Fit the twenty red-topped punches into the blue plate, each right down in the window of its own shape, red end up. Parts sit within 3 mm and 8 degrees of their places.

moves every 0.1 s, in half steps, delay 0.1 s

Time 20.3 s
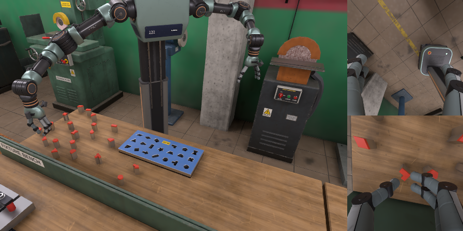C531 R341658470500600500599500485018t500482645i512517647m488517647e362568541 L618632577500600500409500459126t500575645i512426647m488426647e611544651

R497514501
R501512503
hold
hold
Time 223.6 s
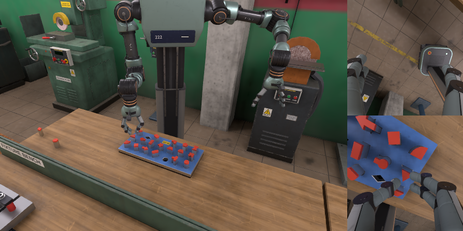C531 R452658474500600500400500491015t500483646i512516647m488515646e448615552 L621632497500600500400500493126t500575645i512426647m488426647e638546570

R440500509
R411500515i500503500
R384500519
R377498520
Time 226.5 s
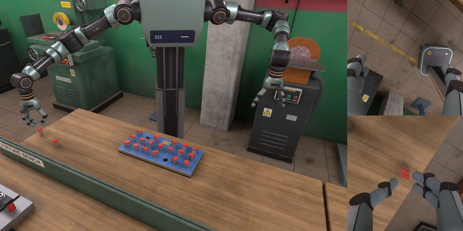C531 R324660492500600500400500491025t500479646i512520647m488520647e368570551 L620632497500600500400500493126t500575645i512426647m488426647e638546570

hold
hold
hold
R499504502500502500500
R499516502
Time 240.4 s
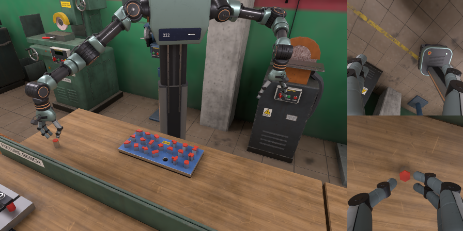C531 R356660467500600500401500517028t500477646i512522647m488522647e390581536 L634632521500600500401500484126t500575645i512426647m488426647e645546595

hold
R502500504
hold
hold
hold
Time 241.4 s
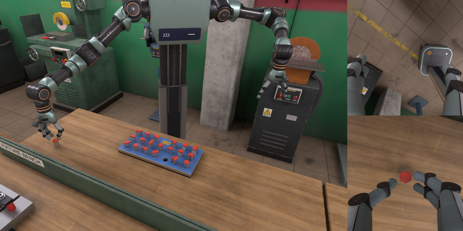C531 R356665467500600501402500518028t500477646i512522647m488522647e394583532 L634632521500600500401500484126t500575645i512426647m488426647e645546595

R501524503m500495500
R501510503t500506500i500494500m500495500
Rt500501500i500494500m500501500
Rt500504498i500497498m500498499
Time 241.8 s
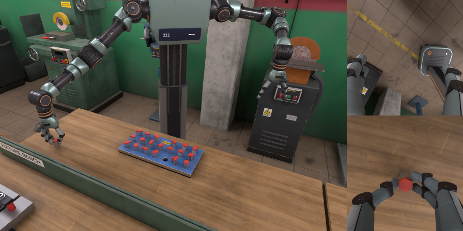C531 R357669467500600501402500518017t500483646i512517647m488517647e396583530 L634632521500600500401500484126t500575645i512426647m488426647e645546595

Rt500508496i500494497m500494497
Rt500510496i500494497m500492498
R499498502t500507497i500495498m500494498
hold
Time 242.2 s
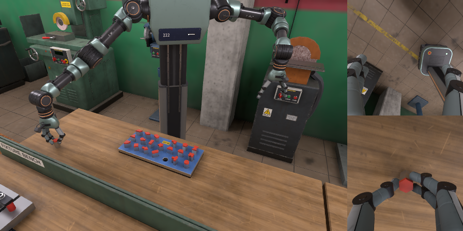C531 R357669467500600501402500518016t500484645i512515646m488517646e396583530 L634632521500600500401500484126t500575645i512426647m488426647e645546595

hold
Rt500507498
hold
R496498502
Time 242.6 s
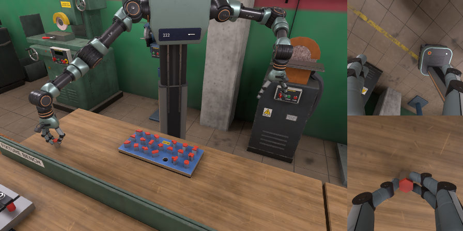C531 R357669467500600501402500518016t500483645i512515646m488517646e396583530 L634632521500600500401500484126t500575645i512426647m488426647e645546595

hold
hold
hold
R506482501
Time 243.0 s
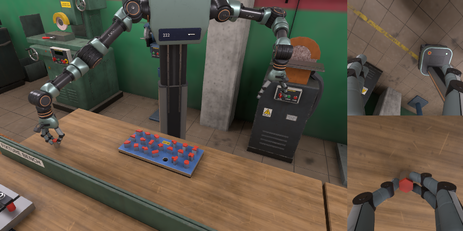C531 R356669467500600501402500518016t500483645i512515646m488517646e396583529 L634632521500600500401500484126t500575645i512426647m488426647e645546595

R514464500500498500500
R536442495499496502500
R560428491498494499500
R587428486498490499500t500509497i500494498m500493498
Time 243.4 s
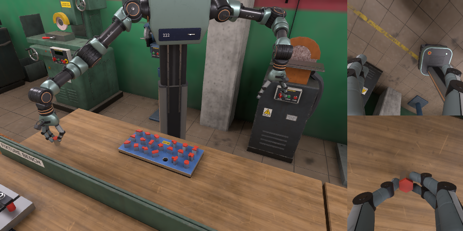C531 R359663466500600501401499517016t500483645i512515646m488517646e393583535 L634632521500600500401500484126t500575645i512426647m488426647e645546595

R607444480501488498500t500510496m500492498
R625464477501486498500i500493498
R635480473501484498500
R629492475500484500500m500491497
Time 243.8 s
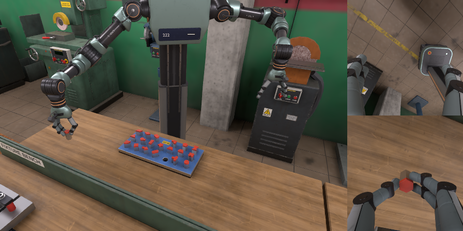C531 R381652462500600501400500508015t500484645i512515646m488517647e392586540 L634632522500600500401500484126t500575645i512426647m488426647e645546595

R633498472500486500500
R628498476500486500500
R633498477501486498500
R630496478501484498500
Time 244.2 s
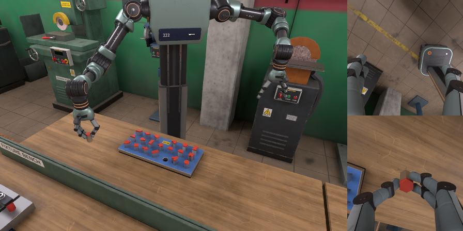C531 R411652456500600501400500497015t500484645i512515646m488517647e411598534 L634632521500600500401500484126t500575645i512426647m488426647e645546595

R632496474498484499500
R629498475500486500500
R631498476500486500500
R631498476500484500500
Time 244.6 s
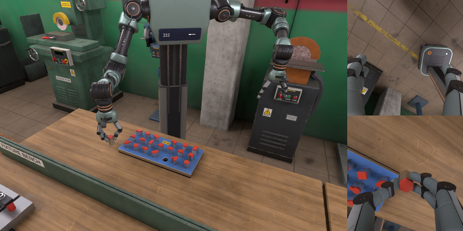C531 R434652451500600501401500487015t500484645i512515646m488517647e428603529 L634632521500600500401500484126t500575645i512426647m488426647e645546595

R628498476500484500500
R628498476500486500500
R628496476498486499500
R626496475498486499500
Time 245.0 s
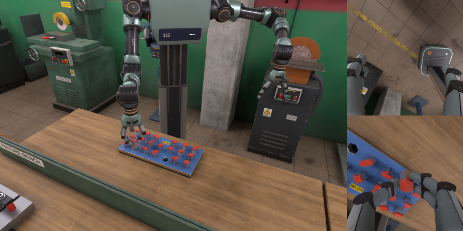C531 R465652445499600501403500476015t500484645i512515646m488517647e456601522 L634632521500600500401500484126t500575645i512426647m488426647e645546595

R624498476500486500500
R607508480500488500500
R582526485498490499500
R545536493499494497500
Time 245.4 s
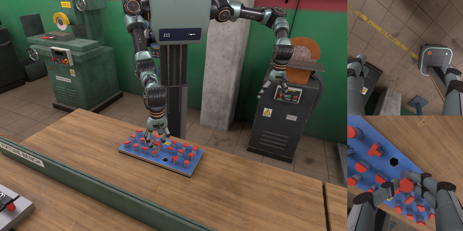C531 R487652441499600502406499467015t500484645i512515646m488517647e468595517 L634632521500600500401500484126t500575645i512426647m488426647e645546595

R517534499
R500520500
R496510502
hold
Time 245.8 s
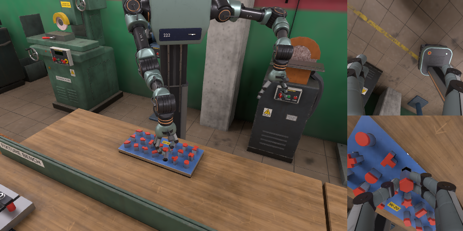C531 R493660439500600502406500465015t500484645i512515646m488517647e471592515 L634632521500600500401500484126t500575645i512426647m488426647e645546595

hold
R498500503499500502500
R498506503500500504500
R497510505
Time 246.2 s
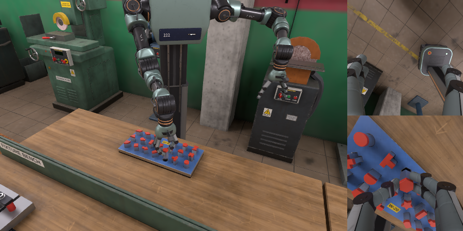C531 R493660439499600501406500465015t500484645i512515646m488517647e471592515 L634632521500600500401500484126t500575645i512426647m488426647e645546595

R496510502501498503500
R496510502
R499508502499500502500
R498508503
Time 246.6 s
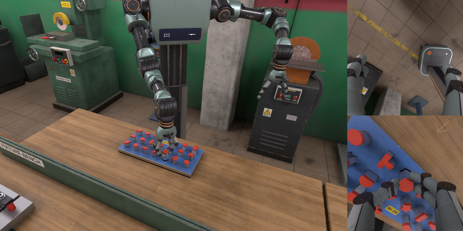C531 R493663439497600502407498464015t500484645i512515646m488517647e472591514 L634632521500600500401500484126t500575645i512426647m488426647e645546595

R498510503
R496512502
R496514502
R498510503
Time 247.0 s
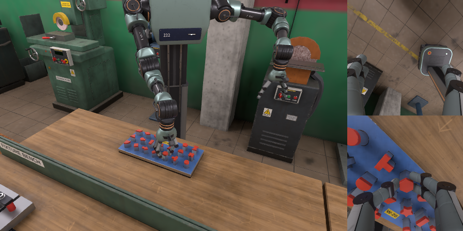C531 R493666440496600501407497464015t500484645i512515646m488517647e472591513 L634632521500600500401500484126t500575645i512426647m488426647e645546595

R499506502
hold
hold
hold
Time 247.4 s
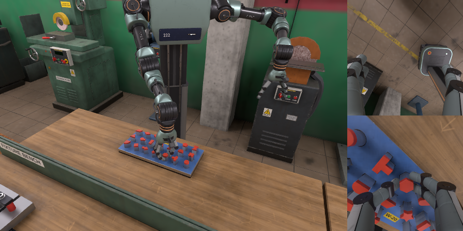C531 R493667439496600501407497464015t500484645i512515646m488517647e472590513 L634632521500600500401500484126t500575645i512426647m488426647e645546595

Rt500504498i500497499m500495498
Rt500499500i500499500m500499500
Rt500499500i500502500m500502500
Rt500498500i500503500m500503500
R498498503t500497500i500504500m500503500
Rm500502500
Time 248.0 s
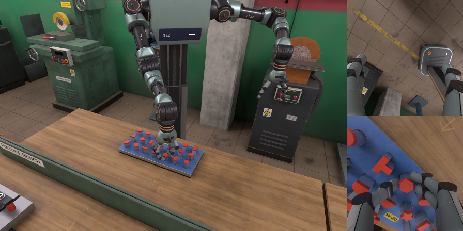C531 R493667439497600501407497464019t500482645i512517647m488520647e472590513 L634632521500600500401500484126t500575645i512426647m488426647e645546595

hold
hold
R496490502t500499500i500501500
R496476502
R492450505t500491500i500508500m500507500
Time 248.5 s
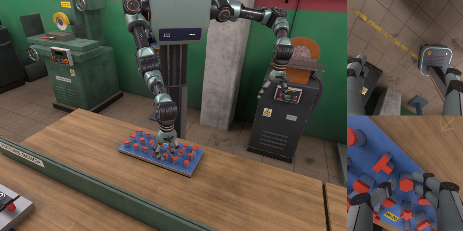C531 R493665439497600501407497464024t500479645i512520647m488521647e472591514 L634632521500600500401500484126t500575645i512426647m488426647e645546595

R484424511500502500500t500483500i500516500m500516500
R463414522501504498500t500476500i500524500m500523500
R437416533499508497500t500473500i500528500m500527500
R416430544499510497500t500473500i500529499m500529499
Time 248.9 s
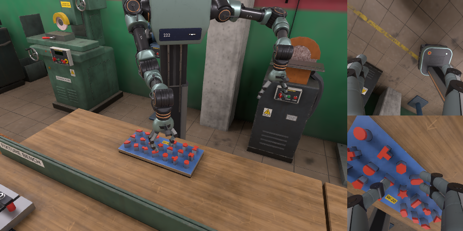C531 R487650443498600501406498467067t500457646i512541647m488541647e469597520 L635632521500600500401500484126t500575645i512426647m488426647e645546595

R403452550499512497500t500471500i500529499m500525500
R400474551501512498500t500479500i500523499m500523499
R422490538501510498500t500487500
R456496522t500494500i500507500m500509499
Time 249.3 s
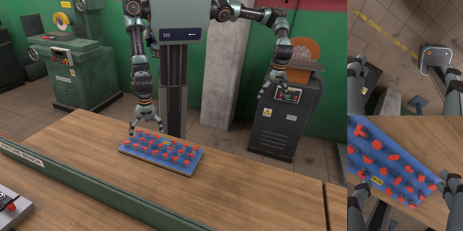C531 R470643452499600500403499474122t500430646i512570647m488568647e459604527 L634632521500600500401500484126t500575645i512426647m488426647e645546595

R482500510500502500500t500495499
Rt500498499
R499498502
hold
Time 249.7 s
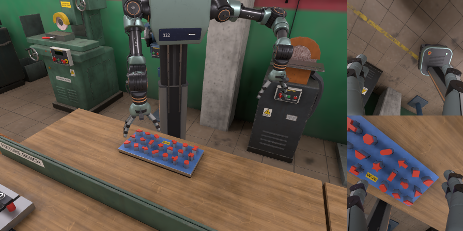C531 R467643453499600500403499475126t500425645i512574647m488574646e454606529 L635632521500600500401500484126t500575645i512426647m488426647e645546595

hold
hold
hold
R496500500
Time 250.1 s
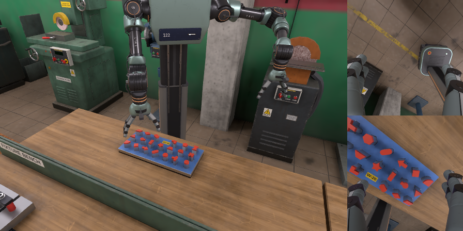C531 R466643453499600500403499475126t500425645i512574647m488574646e454606529 L634632521500600500401500484126t500575645i512426647m488426647e645546595

hold
hold
hold
hold
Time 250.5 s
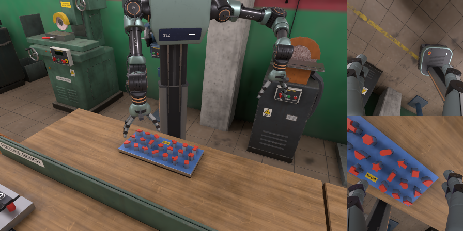C531 R466643453499600500403499475126t500425645i512574647m488574646e454606529 L634632521500600500401500484126t500575645i512426647m488426647e645546595

hold
hold
hold
hold
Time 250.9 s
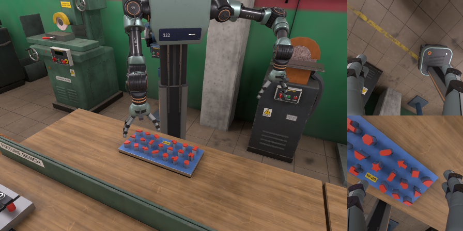C531 R466643453499600500403499475126t500425645i512574647m488574646e454606529 L634632521500600500401500484126t500575645i512426647m488426647e645546595

hold
hold
hold
hold
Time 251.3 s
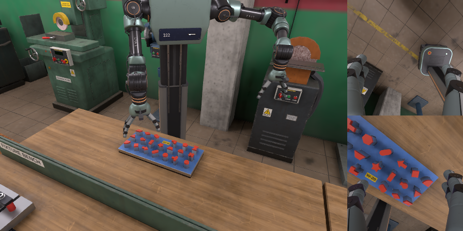C531 R466643453499600500403499475126t500425645i512574647m488574646e454606529 L634632521500600500401500484126t500575645i512426647m488426647e645546595

done
